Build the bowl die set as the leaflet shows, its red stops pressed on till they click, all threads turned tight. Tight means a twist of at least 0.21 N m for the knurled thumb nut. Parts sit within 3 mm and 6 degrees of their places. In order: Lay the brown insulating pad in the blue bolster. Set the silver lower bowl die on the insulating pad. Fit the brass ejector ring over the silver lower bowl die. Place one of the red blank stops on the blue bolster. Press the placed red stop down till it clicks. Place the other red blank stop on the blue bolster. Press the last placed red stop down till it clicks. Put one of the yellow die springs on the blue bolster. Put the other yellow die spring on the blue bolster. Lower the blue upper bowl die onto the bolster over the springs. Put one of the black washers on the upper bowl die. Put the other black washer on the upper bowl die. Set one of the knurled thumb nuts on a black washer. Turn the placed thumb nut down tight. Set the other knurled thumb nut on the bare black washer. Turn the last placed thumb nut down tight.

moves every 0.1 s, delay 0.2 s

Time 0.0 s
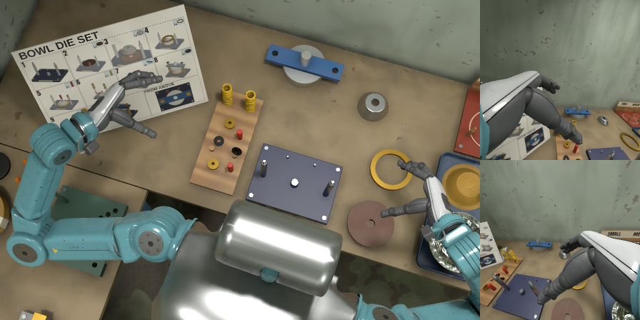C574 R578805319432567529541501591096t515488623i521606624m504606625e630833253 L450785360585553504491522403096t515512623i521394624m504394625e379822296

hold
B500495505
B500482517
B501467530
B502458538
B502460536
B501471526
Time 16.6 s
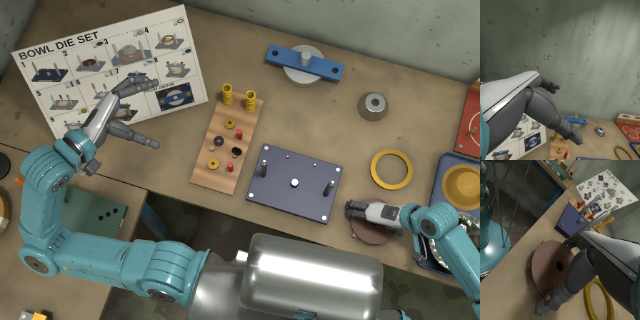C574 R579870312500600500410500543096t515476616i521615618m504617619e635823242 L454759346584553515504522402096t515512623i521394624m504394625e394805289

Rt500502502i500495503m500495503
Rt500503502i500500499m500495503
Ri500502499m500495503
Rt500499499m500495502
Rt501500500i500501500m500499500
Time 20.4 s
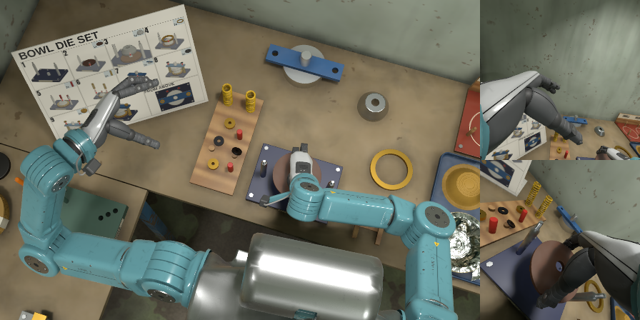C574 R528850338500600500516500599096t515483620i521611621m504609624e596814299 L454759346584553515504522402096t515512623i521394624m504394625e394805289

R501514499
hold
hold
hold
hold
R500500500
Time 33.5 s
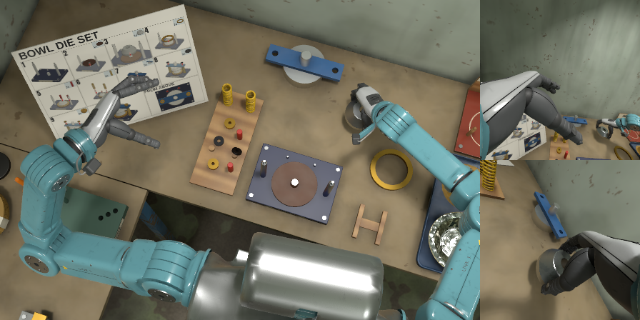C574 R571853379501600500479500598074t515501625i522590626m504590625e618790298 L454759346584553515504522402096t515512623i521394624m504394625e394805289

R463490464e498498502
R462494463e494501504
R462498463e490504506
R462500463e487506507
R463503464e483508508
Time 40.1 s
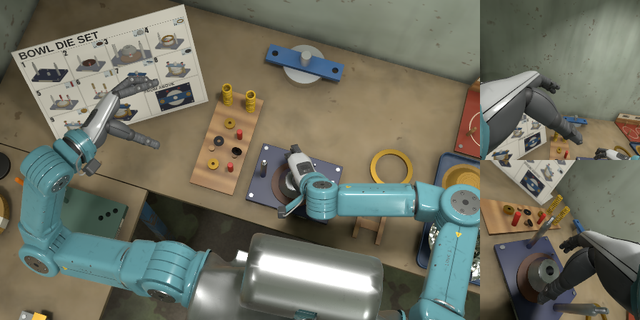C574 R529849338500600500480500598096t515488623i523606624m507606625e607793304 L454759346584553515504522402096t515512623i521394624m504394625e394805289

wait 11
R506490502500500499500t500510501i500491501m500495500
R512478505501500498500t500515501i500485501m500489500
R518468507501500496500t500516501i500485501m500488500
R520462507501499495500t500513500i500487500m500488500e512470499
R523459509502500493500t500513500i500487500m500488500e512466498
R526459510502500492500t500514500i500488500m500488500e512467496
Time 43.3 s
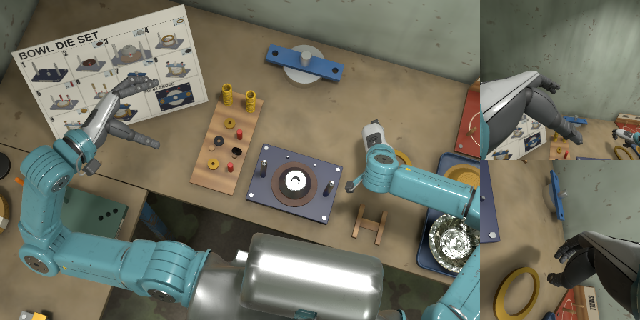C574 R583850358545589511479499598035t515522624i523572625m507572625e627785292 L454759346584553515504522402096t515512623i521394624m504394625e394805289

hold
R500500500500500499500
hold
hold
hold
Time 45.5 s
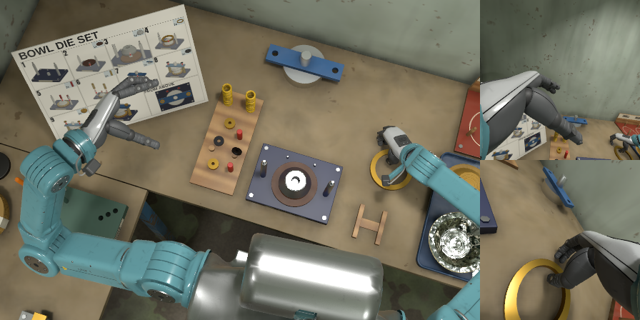C574 R591870360499600500479500598036t515521624i523572625m507572625e635793281 L454759346584553515504522402096t515512623i521394624m504394625e394805289

Rt501506500i500497501m500495500
Ri500497501m500495500
R500503500t501506500i500496500m500495500
Rt500507500i500494500m500495500
Rt500507500i500494500m500495500
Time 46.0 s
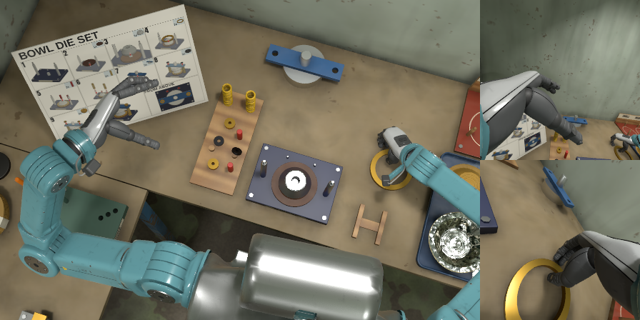C574 R591870360499600500479500598027t515524625i523567626m507563625e635793281 L454759346584553515504522402096t515512623i521394624m504394625e394805289

Rt500508499i500495500m500495500
Rt501509499i500494500m500495500
Rt501509499i500494500m500494500
Ri500494500m500500499
Rt500506500i500493500
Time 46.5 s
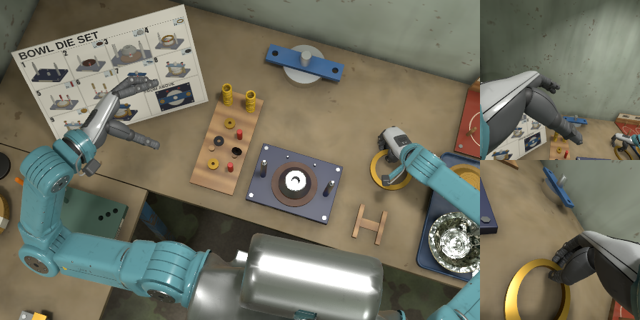C574 R591870360499600500479500598014t515529625i523559626m507557626e635793281 L454759346584553515504522402096t515512623i521394624m504394625e394805289

Rt500502499i500498499m500498499
Rt502520493i498490496m499489496
Rt504537481i496482490m498480490
Rt507547470i494475486m497476485
Ri493477487
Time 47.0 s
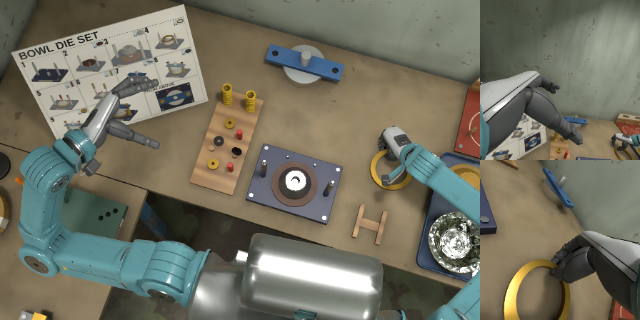C574 R591870360499600500479499598006t515534624i524555626m507555625e635793281 L454759346584553515504522402096t515512623i521394624m504394625e394805289

Rt507547471m497476486
Ri493476487
Ri493476487m497476485
hold
hold
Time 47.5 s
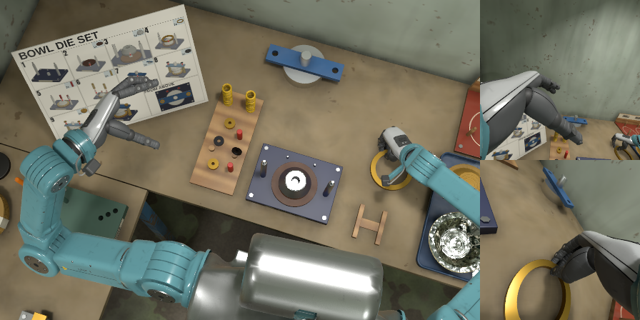C574 R591870360499600501479499598004t515535624i524554625m507554625e635793281 L454759346584553515504522402096t515512623i521394624m504394625e394805289

R500498499
R500493499
R500485500
R500478500
R500471501e504481500
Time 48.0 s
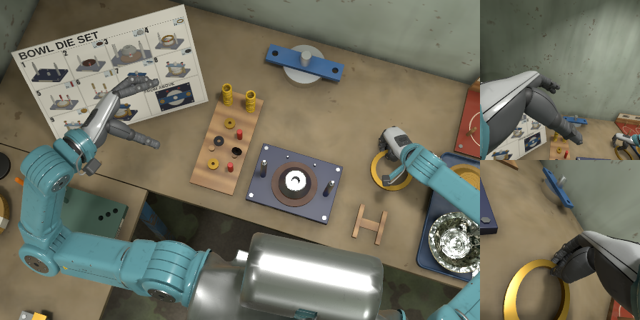C574 R591868360500600500479500598004t515535624i524554625m506554625e636793281 L454759346584553515504522402096t515512623i521394624m504394625e394805289

R498466501499499500500
R491464505499497500500
R482468510498496499500
R472478517498495499500
R466488521498494499500
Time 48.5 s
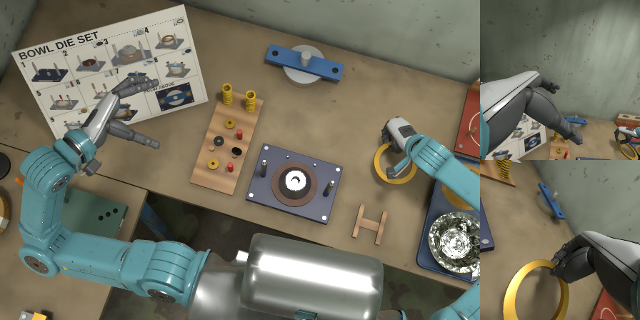C574 R589853361499600500477500597004t515535624i524553625m506554625e637784281 L454759346584553515504522402096t515512623i521394624m504394625e394805289

R463494523498494499500e471497530
R462497523498495499500t508547470e468498529
R462499522498495499500e466500527
R461499520498494500500e465502524
R459499515499494500500e466502521
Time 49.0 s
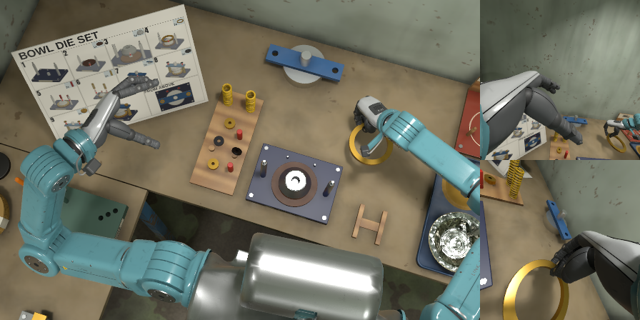C574 R571848373501600497467504594004t515535624i524553625m506554625e625782295 L454759346584553515504522402096t515512623i521394624m504394625e394805289

R458500509499495499500e468502517
R459500498499495499500e474500513
R460499487498494499500
R464498477498494499500
R468498472498494499500
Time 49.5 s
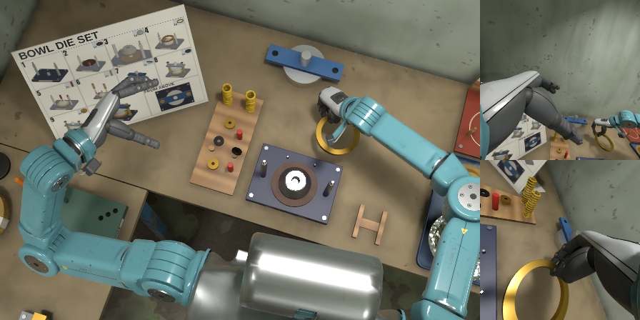C574 R549848377502600495457506590004t515535624i524553625m506554625e608783305 L454759346584553515504522402096t515512623i521394624m504394625e394805289

R470499468498495499500
R471499467498495500500e495496502
R472499467498494500500e494495503
R473499468498495499500
R476500471498496499500
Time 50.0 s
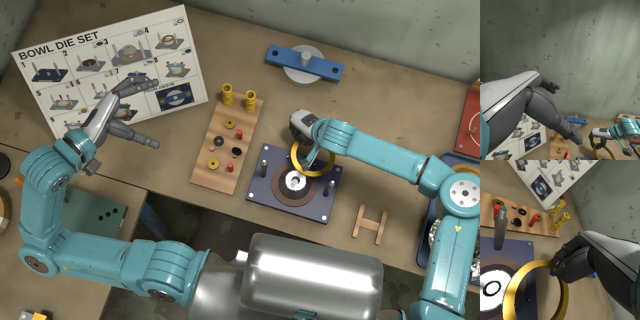C574 R532848361504600493448508585004t515535624i524553625m506554625e604782307 L454759346584552515504522402096t515512623i521394624m504394625e394805289

R479501476
R487507484
R495512493
R499509498
hold
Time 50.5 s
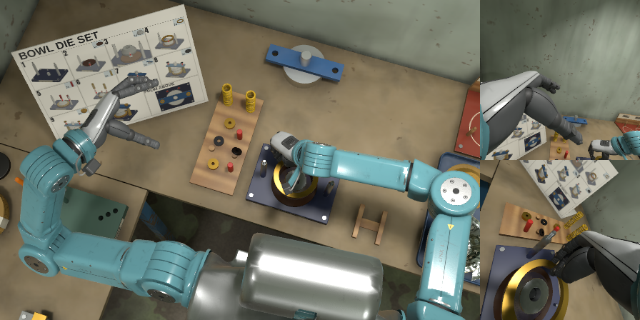C574 R522851349505600492445510583004t515534624i524553625m506554625e600782308 L454759346584553515504522402096t515512623i521394624m504394625e394805289

hold
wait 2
Rt508547470m497476484
R500499500499500499500
hold
hold
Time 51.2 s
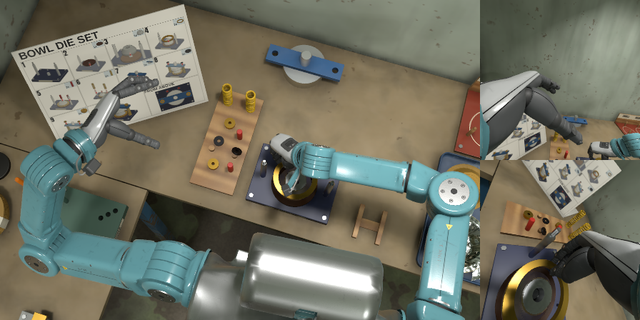C574 R522852349505600491444510583004t515534624i524553625m506554625e600784308 L454759346584553515504522402096t515512623i521394624m504394625e394805289

R499503500501499499500
R499508500503499499500
R499511500
R500511500
R500510500e497504500
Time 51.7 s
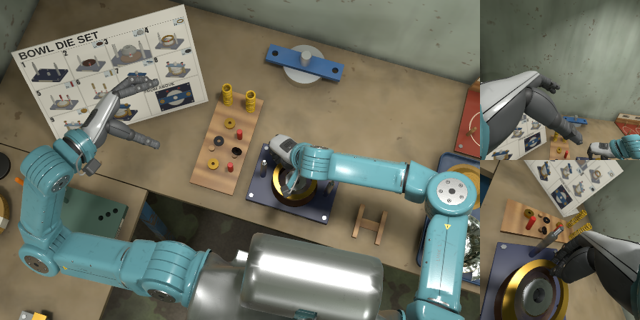C574 R521854349506600493444509582004t515534624i524553625m507554625e599785308 L454759346584553515504522402096t515512623i521394624m504394625e394805289

R500508500e497502500
R500505500e498501500
Re499500500
hold
hold
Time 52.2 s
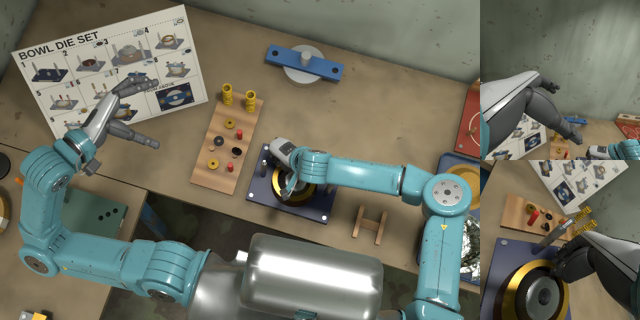C574 R521859349506600494444509582004t515535624i524553625m507553625e598788308 L454759346584553515504522402096t515512623i521394624m504394625e394805289

R499500501500500500500t504527489i497488495m498487493
R499500501t501500500i500499500m500499500
R498499502t500499500i500501500m501501500
Rt500499500i500502500m503502500
R499498501t500499500i500502500m501503500
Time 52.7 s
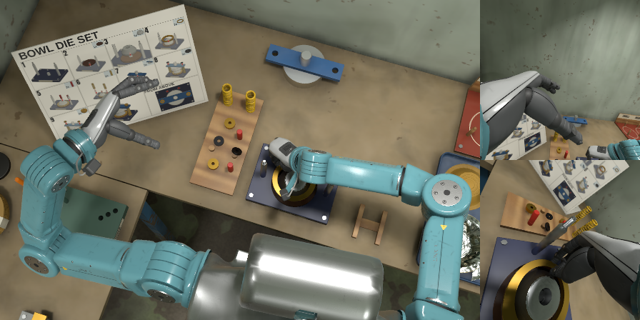C574 R521859349506600494444508582005t515534624i525554625m503553625e598788308 L454759346584553515504522402096t515512623i521394624m504394625e394805289

Rt500499499i500503500m500503500
Rt500495499i500508500m500508500
Rt500497500
Rt500499500i499506500m500506500
hold
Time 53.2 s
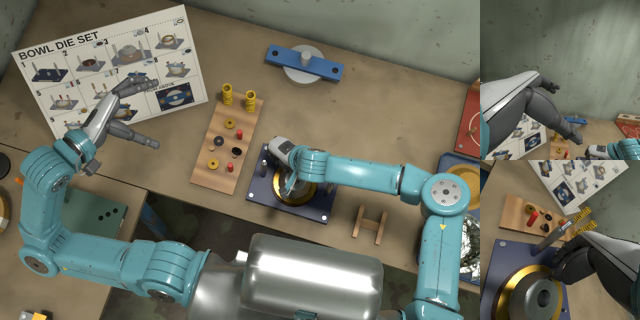C574 R521859350506600494444509582013t515530624i524558625m506558625e597788308 L454759346584553515504522402096t515512623i521394624m504394625e394805289

hold
hold
hold
Rt500500501
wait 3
Li501500500
Li502500500m501500500
Lm502500500
hold
Li501500500
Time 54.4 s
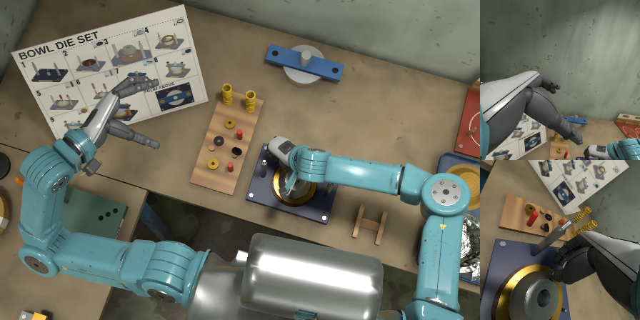C574 R521859350506600494444509582019t515530625i523564625m506564625e597788308 L454759346584553515504522402096t515512623i523395624m505394625e394805289

Rt499499499
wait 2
R504487500503501504500 L504513500501502501500t500495501i500508501m500506500
R511475500506502508500t500500501 L509526501503504502500t500490501i500514501m500511500
R525470501507502510500 L513538502508510505500t500488501i500514501m500512500
R538471502507502510500e548490479 L516545502514517508500t500487500i500511500m500512500
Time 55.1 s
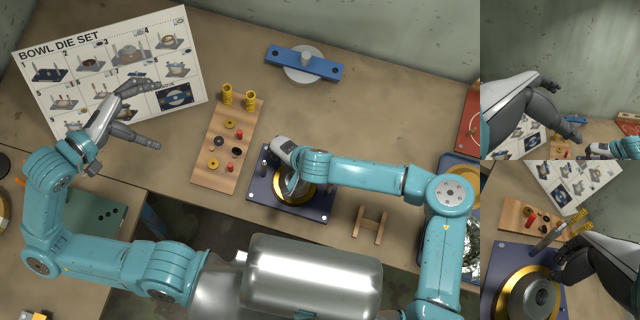C574 R522855350503600497444504583020t515529624i523564625m506564625e599787308 L455762346584553514502523403096t515510624i524399625m506397625e395806288

R546474503507502509500e551490473 L517549502516521509500t500488500i500511500m500512500
R550478503507502509500e550494467 L517550502517522510500t500488500i500511500m500512500
R553481503507502510500e548496461 L517550502518523511500t500487500i500511500m500512500
R553482502507502510500 L518551502519523512500t500488500i500512500m500512500
R553483497506502510500 L518551502519523511500t500490500i500511500m500512500
